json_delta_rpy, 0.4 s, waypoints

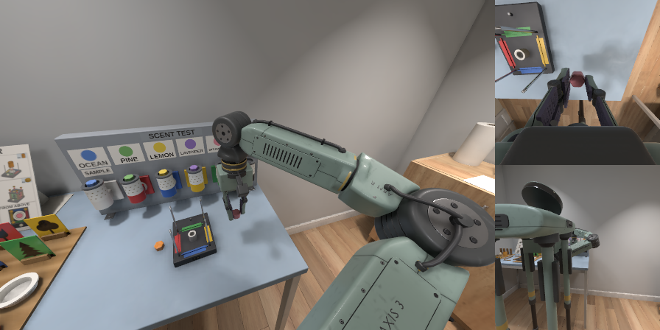R 592 -105 137, 0 1 -100, 0 -100 -1, 26. Base. Camera 242 -28 499, 82 -27 -51, -31 -95 0

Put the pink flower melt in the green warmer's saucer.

{"arm": {"position": {"x": 133.2, "y": -0.8, "z": 74.8}, "rotation": {"roll": 0.0, "pitch": 0.1, "yaw": -0.5}, "grip": 0.21}}
